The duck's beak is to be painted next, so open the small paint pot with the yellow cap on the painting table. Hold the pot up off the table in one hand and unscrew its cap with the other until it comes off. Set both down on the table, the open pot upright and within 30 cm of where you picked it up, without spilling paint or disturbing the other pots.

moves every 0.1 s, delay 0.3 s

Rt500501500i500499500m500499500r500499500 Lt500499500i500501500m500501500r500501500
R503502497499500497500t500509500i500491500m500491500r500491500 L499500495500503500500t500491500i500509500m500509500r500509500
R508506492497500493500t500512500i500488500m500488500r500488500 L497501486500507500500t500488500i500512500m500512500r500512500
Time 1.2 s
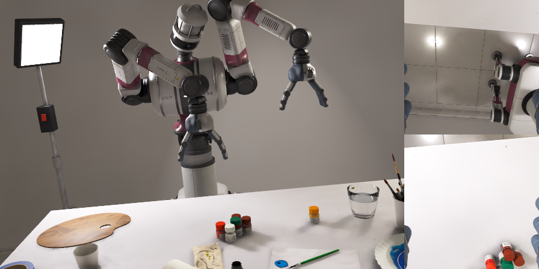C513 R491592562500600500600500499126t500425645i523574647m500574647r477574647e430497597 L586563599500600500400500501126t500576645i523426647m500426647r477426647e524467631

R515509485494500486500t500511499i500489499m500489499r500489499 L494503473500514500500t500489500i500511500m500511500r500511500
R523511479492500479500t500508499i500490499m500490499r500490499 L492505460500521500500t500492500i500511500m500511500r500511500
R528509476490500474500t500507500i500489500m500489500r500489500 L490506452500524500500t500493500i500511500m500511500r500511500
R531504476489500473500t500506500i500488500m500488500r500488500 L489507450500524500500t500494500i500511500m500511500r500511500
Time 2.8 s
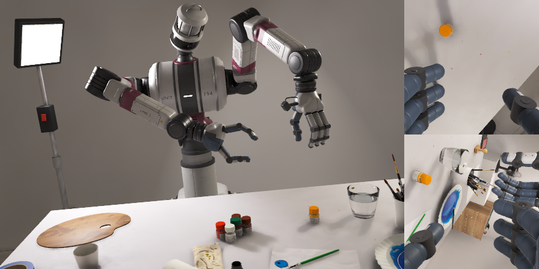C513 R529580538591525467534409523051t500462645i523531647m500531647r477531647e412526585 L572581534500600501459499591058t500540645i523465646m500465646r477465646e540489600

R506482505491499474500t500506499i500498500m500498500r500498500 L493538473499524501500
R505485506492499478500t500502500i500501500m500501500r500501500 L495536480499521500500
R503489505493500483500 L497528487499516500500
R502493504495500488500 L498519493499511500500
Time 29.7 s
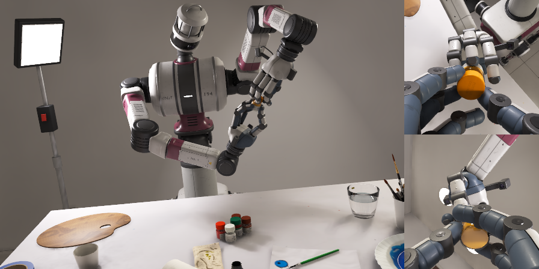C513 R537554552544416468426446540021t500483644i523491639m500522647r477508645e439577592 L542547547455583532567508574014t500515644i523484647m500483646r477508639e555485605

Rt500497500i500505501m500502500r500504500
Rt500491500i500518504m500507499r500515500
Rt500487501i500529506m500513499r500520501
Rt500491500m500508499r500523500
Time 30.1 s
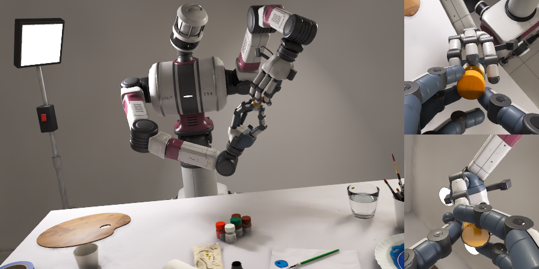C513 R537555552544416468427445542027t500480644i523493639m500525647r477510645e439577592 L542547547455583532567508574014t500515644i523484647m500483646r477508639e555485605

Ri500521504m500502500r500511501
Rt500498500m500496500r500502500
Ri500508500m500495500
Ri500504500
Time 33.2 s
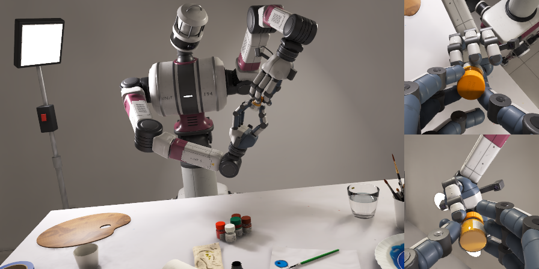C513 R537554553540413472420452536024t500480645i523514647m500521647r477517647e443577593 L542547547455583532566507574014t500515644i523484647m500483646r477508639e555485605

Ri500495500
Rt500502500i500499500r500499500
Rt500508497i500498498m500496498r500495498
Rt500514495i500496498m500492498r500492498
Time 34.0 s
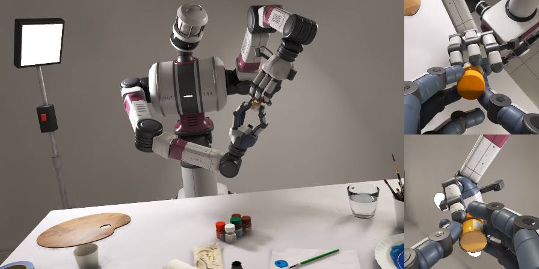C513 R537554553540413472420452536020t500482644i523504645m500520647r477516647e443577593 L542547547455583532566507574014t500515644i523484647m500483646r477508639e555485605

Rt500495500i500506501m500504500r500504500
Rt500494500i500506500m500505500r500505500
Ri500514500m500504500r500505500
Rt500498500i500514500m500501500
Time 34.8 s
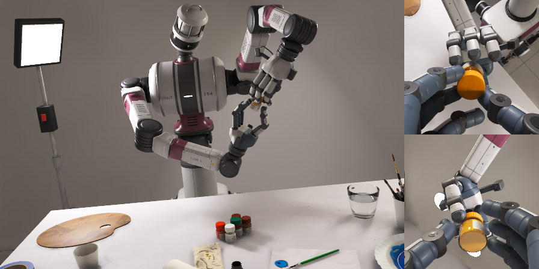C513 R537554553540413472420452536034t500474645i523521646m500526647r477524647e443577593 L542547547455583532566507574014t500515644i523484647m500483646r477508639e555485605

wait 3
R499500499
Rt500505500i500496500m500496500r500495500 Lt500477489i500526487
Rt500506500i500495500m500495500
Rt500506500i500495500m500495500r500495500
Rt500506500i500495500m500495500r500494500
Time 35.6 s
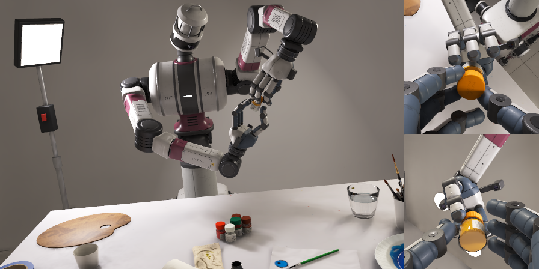C513 R537554553540413472420452536032t500474645i523524647m500524647r477524647e443577593 L542547547455583532566507574014t500515644i523484647m500483646r477508639e555485605

Rt500501500i500495500m500499500r500495500
Ri500495500r500494500
Ri500495500r500494500
Ri500495500r500499499
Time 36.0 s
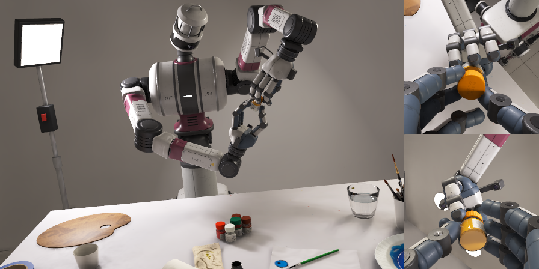C513 R537554553540413472420452536023t500480646i523518647m500520647r477517647e443577593 L542547547455583532566508574014t500515644i523484646m500483646r477508639e555485605

Ri500495500r500500499
Ri500495500
Ri500495500
Ri500495500
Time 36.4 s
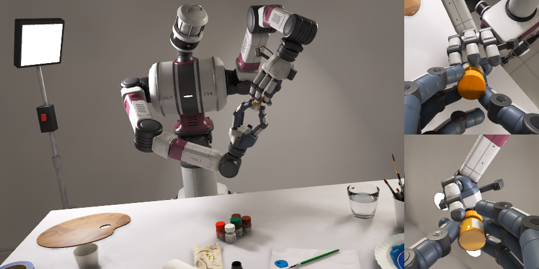C513 R537554553540413472420452536024t500479646i523512647m500520647r477515647e443577593 L542547547455583532566507574014t500515644i523484646m500483646r477508639e555485605

Rt500503499i500499500m500498499
Rt500509497i500498499m500495499r500496499
Rt500514495i500496498m500492498r500493498
Rt500517493i500494497m500490497r500491497
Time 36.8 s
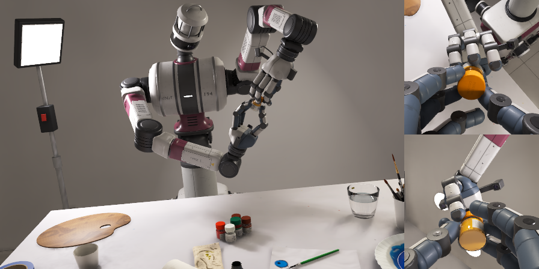C513 R537554553540413472420452536024t500479646i523507647m500520647r477515647e443577593 L542547547455583532566507574014t500515644i523484646m500483646r477508639e555485605

hold
Rt500515494m500489496r500490496
Rm500488496
hold
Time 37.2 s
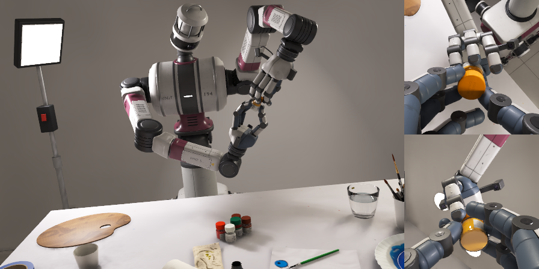C513 R537554553540413472420452536021t500482644i523502644m500520647r477515647e443577593 L542547547455583532566507574014t500515644i523484646m500484646r477508639e555485605

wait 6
Rt500522490i500495498m500484495r500486495
Rt500529484i500491495m500480492r500482492
Rt500530484m500479492
R500500501r500481492
Rt500528485m500478492
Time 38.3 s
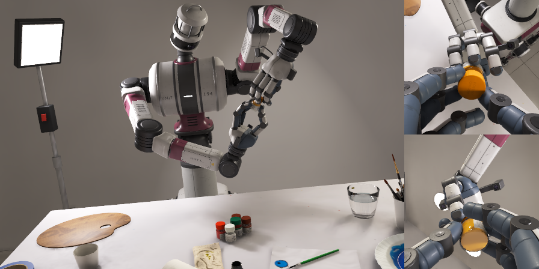C513 R537554553540413472420452537020t500482644i523500643m500520647r477514646e443577593 L542547547455583532566507574014t500515644i523484646m500484646r477508639e555485605

Rm500478491 L500500500501499499500
L501500500503494498500
L501500501506489496500
L501499501507487495500
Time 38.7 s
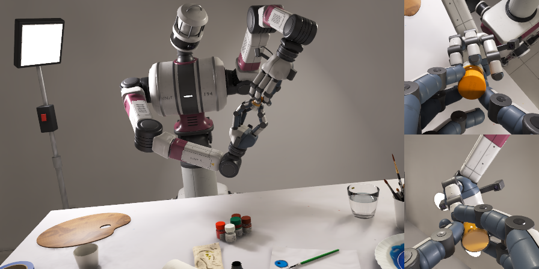C513 R537554553540413472420452537019t500484644i523492639m500521647r477515647e443577593 L542547547455583532566507574014t500516644i523485646m500484646r477508639e555485605

L501499501507487494500
L501499501507486494500
L501499502507487495500
L501499501505492497500
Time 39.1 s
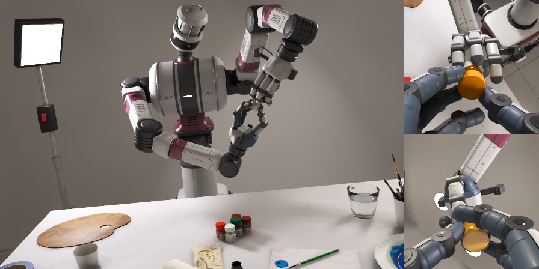C513 R537554553540413472420452536019t500484644i523492639m500521647r477515646e443577593 L542547547454583532556499583014t500516644i523485646m500484646r477508639e554485605

Lt500475488m500516494
L500500500501498499500
Rt500526486i500500501m500477491r500480491 L500500500
hold
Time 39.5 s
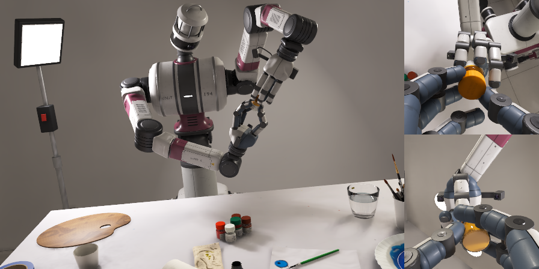C513 R537554553540413472420452535019t500485644i523492639m500521647r477514646e443577593 L542547548454583532542488590014t500516644i523485646m500484646r477508639e552485605

hold
hold
L501499501505491496500
L501499501508485494500
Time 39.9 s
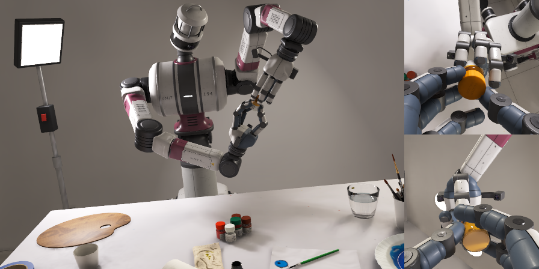C513 R537554553540413471420452535019t500485644i523492640m500521647r477514646e443577593 L542547548455583532542488590014t500516644i523485646m500484646r477508639e552485606

L501499501506489496500t500475487i500523488m500517493
L500500500503495498500
hold
hold
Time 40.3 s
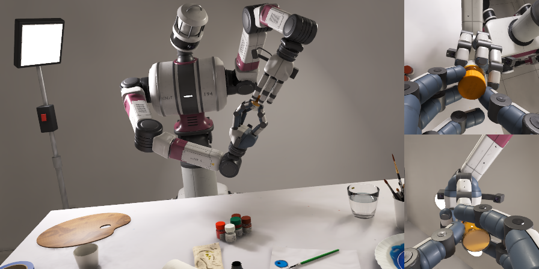C513 R537554553540413471420452535019t500485644i523492640m500521647r477514646e443577593 L542547548455583532532481593015t500516644i523485646m500483646r477508639e551484606

Ri500500499m500476490 L501500500503494497500
L501499500505489496500
L501499501507487495500
L501499501507488495500
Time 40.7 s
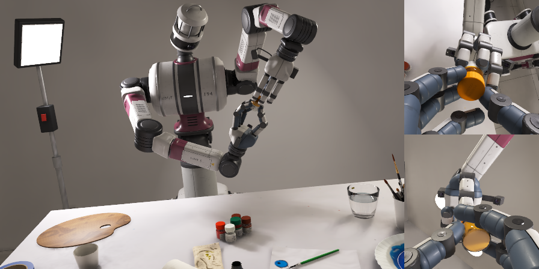C513 R537554553540413471420452535019t500485644i523492640m500521647r477514646e443577593 L542547548455583533529479593016t500516644i523486645m500482647r477508639e551484605

L501500500504491496500i500522490m500520492
L501500499502495498500
hold
hold
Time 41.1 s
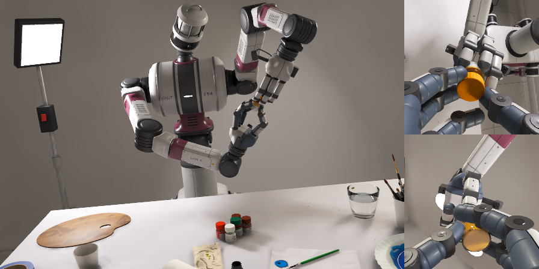C513 R537554553540413471420452535019t500485644i523492639m500521647r477514646e443577593 L542547549455583533514470594016t500516644i523486645m500482647r477508639e549484605

L501500500503494498500
L500500500506489496500
Rt500526487r500481491 L500499501507486494500
L500499500507487494500
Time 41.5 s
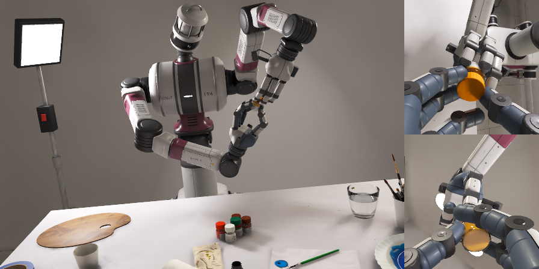C513 R537554553540413471420452534019t500485644i523492639m500521647r477514646e443577593 L542547548455583532511469594016t500516644i523487645m500482647r477508639e549484606

L501500500505492497500
Rt500525487r500479490 L501500500502496499500
hold
R500499501500501500500
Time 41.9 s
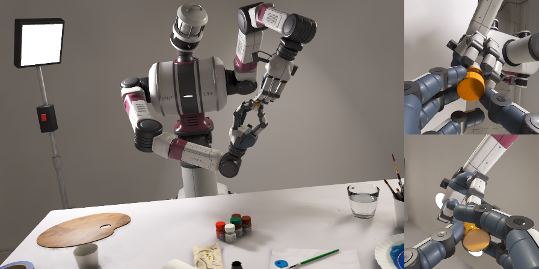C513 R537554553540413471420452535019t500485644i523492639m500521647r477514646e443577593 L542546549455583532494461592016t500516644i523486646m500482647r477508639e547484606

hold
hold
R500501500497506502500t500523489i500501501r500481492 L500500500504493497500t500477488i500521490m500519492r500499500
R500501499494513504500t500520491i500503502m500478491r500483493 L499499501509484493500t500480490i500519491m500517493r500498501e489501499
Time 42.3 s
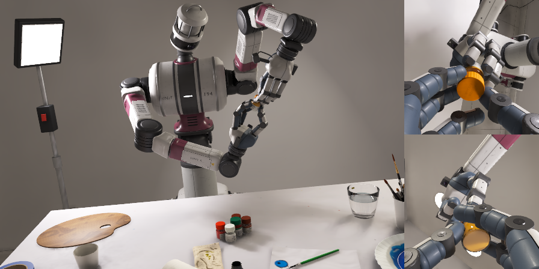C513 R537554553540413471420451536019t500484644i523492639m500521647r477514646e443577593 L542546549455583532491460591016t500516644i523486646m500482647r477508639e547484606

R500501499490521507500t500518492i500504502m500479491r500484493 L499499501514473489500t500482492i500518492m500516494r500497502
R500501499488527509500t500516494i500504502m500480492r500485494 L498498502519465486500t500485494i500516493m500514495r500496503
R501501498487530510500t500516494m500481493r500486494e501504502 L498498502521461485500t500489496i500514494m500511496r500494503
R501501497486531510500t500515494m500482493r500485494 L498498501521460485500t500487496i500515494m500512496r500496502
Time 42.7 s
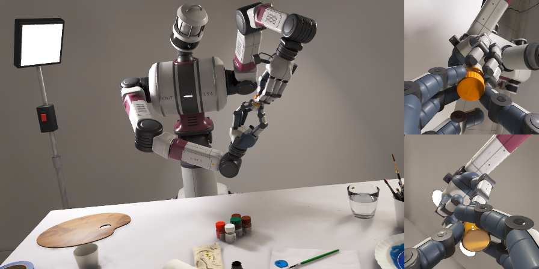C513 R537554553540413471426451545019t500484644i523493640m500521647r477515647e443577593 L542546549455583533479455586016t500516644i523486646m500482647r477508639e545484605

R500501497486531510500i500501501m500483493r500486494 L497498500521460484500t500488495i500514494m500510496r500497501
R499500498486530510500i500501501r500487494 L497498500521461484500t500487494m500510496e490503498
R499500498486530511500t500515494i500501501m500484494 L497498500521461485500t500484494m500511496r500501500e494502499
R499500497486531511500r500488495 L497497499521460485500t500483493e499500499
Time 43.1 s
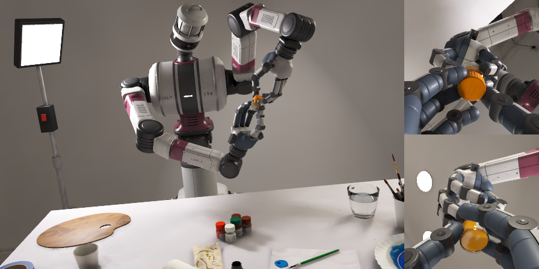C513 R537555552540413471459455579020t500483645i523497641m500520647r477514646e444578594 L541545550455583532430444545017t500518645i523486646m500483646r477502643e538485604

R499499498486531510500i500501500m500485494 L497497498522460484500e502500500
R499500498486530510500 L498498497522460484500
R498500498486530510500 L498499496521460484500e502501498
R497500498486531510500 L498499496521461484500e504500500
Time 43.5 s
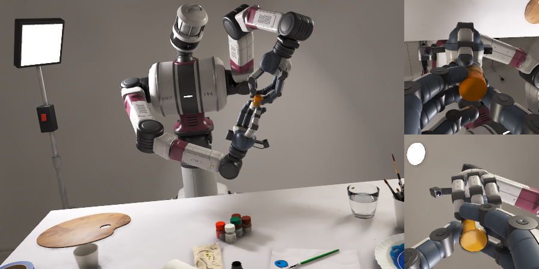C513 R537555551540413471506471596020t500482645i523498642m500519646r477513646e444578593 L540544550455583532411459480017t500519645i523487646m500483646r477502643e535486604

R497499500486531510500 L500498496521461485500e505502498
R497500499487529509500e497504501 L501499495520462485500e500505495
R497500499490522507500t500519491m500488497r500490496 L501500496516470488500
R498500500493515505500 L500501498511480492500
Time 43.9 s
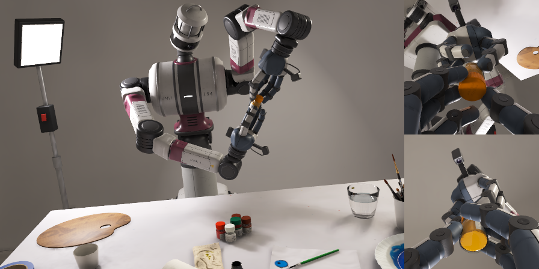C513 R537555550540413471551495586020t500482645i523498642m500520646r477513646e444578593 L539544549455583532434494425017t500518645i523487646m500483646r477503643e536486603

R499498500496508502500 L500500499505490496500
hold
hold
hold
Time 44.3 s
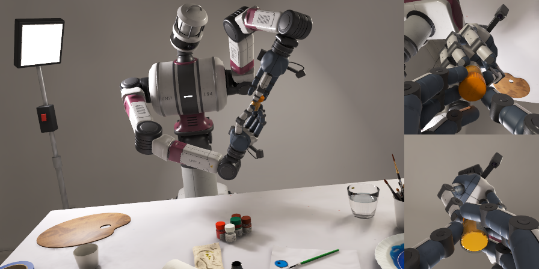C513 R536555549540413471577515563020t500484644i523498642m500521647r477515647e443579593 L539543547455583532476524406017t500518645i523487646m500483646r477503643e535488602

hold
L501500500
hold
hold
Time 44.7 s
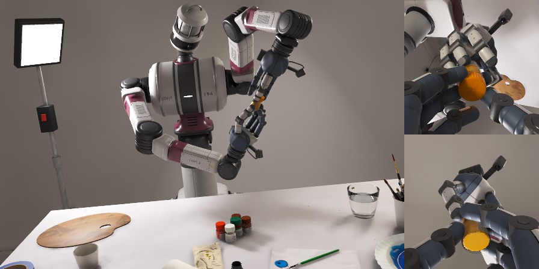C513 R536555549540413471577515562020t500484644i523498642m500522647r477515647e443579594 L539543547455583532477524406017t500518645i523487646m500483646r477503643e535488602

hold
hold
hold
L502498499
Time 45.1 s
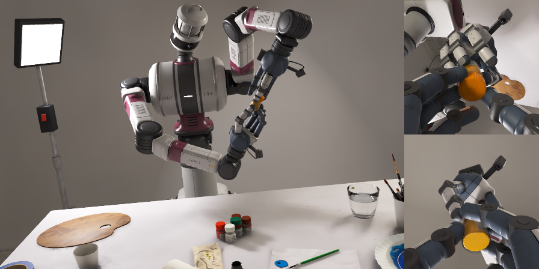C513 R536555549540413471577515562020t500484644i523498642m500522647r477516647e443579594 L539543547455583532477524406017t500518645i523487646m500483646r477503643e535488602

L503495498i500512495
L505492497
L508490496
L515493495498503500500t500489496i500510497m500507498r500497501
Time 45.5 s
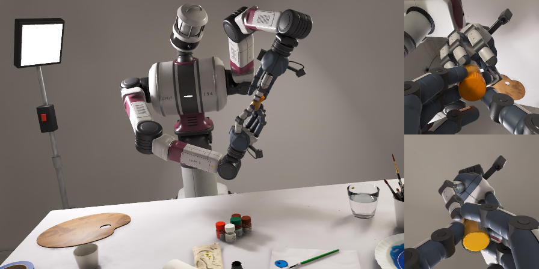C513 R536555549540413471577515562020t500484644i523498642m500522647r477516647e443579593 L539543547455583532477524406017t500518645i523487646m500483646r477503643e535488602

L524498493494507499500i500509497
L534509492489513498500
L540521492485519497500i500510496
L537534492483522496500t500488495m500508497
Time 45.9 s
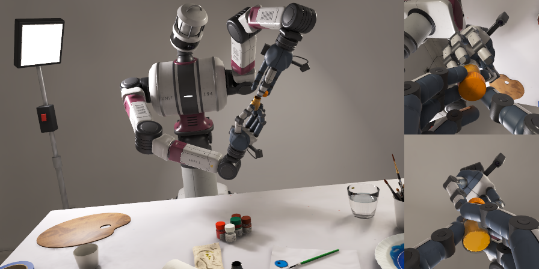C513 R536555549539413471577514562020t500485643i523498642m500522647r477516647e443579593 L543540545456584532475523406018t500518645i523486646m500483646r477502643e539489600

L531543494483523494500t500486494i500511495m500509496r500501499
L524547496484523493500t500484493i500512495m500510496r500502499
L520549497485523493500t500484493i500513495m500511496r500502499
L517552497487522492500
